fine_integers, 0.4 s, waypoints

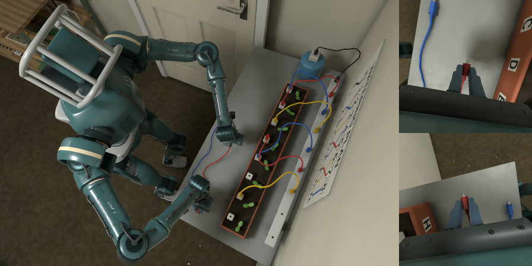R 390 -270 864, -8 -30 -95, -96 28 -1, 14. L 484 67 862, 9 30 -95, 97 -24 2, 14. Base. Camera 575 -380 2026, -20 35 -92, 97 21 -13
39027,-27012,86366,17274,-23062,2849,1444,48400,6653,86189,-23082,-18170,-3813,1443,0,0,0

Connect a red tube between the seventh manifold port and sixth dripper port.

42217,-26748,93172,16888,-27966,996,0,49630,154,91257,-22803,-23897,-1149,36,2,19,0
